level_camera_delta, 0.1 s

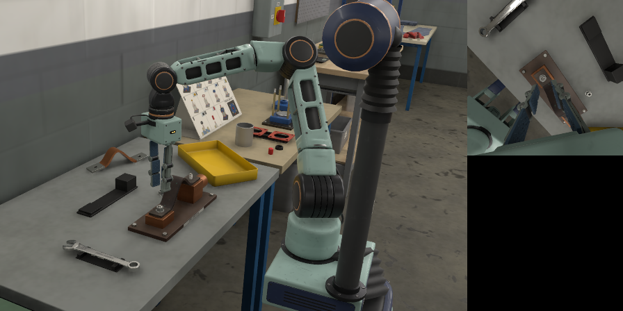R -157 573 1229, 0 100 0, -71 0 71, 32. Base. Camera 704, 2 37 93, 100 -7 0

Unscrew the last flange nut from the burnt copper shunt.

R500517494499518500500
